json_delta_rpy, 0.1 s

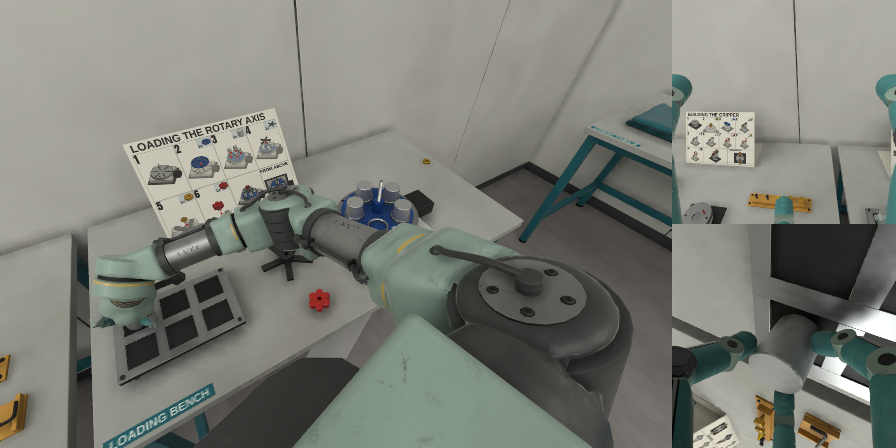R 619 31 72, 46 20 -86, -74 62 -25, 49, tips 0 -32 147, 28 16 147, -29 17 146. L 441 370 634, 99 -10 -7, -6 -90 43, 142, tips 0 82 147, 71 -41 147, -71 -41 147. Base. Head -46 46. Camera 82 -55 674, 48 -50 -72, -72 -70 0

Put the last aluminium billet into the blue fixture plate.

{"right": {"grip": 0.22, "middle": {"middle_x": 1.1, "middle_y": -1.1, "middle_z": 0.0}}}
